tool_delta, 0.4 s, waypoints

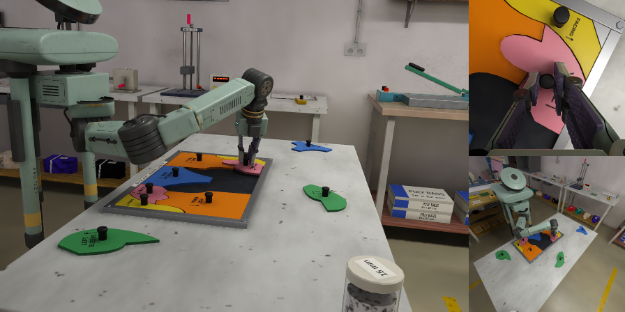R 49 341 1244, -7 95 32, 98 0 22, 18. Base. Camera 387, 1 26 96, 100 -4 0

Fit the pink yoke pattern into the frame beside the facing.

R498502504500500500497 B500500500
